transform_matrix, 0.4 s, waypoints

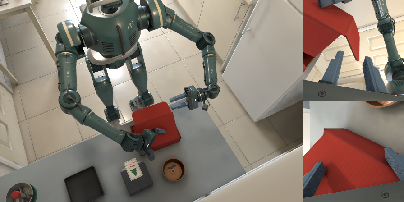R 594 -19 101, -1 64 -77, 41 -70 -59, 105. L 475 121 173, -14 -99 -9, -51 -1 86, 35. Base. Camera 906 -219 1217, -41 21 -88, 43 90 2
right matrix: 0.912 0.410 -0.005 0.594 0.317 -0.699 0.641 -0.019 0.259 -0.587 -0.767 0.101; gripper: 0.105
left matrix: 0.850 -0.507 -0.140 0.475 -0.166 -0.006 -0.986 0.121 0.499 0.862 -0.089 0.173; gripper: 0.035
base: 0.000 0.000 0.000

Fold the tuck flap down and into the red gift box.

right matrix: 0.912 0.410 -0.005 0.594 0.318 -0.699 0.641 -0.019 0.259 -0.586 -0.768 0.101
left matrix: 0.846 -0.530 -0.060 0.476 -0.178 -0.174 -0.968 0.123 0.503 0.830 -0.242 0.203; gripper: 0.000
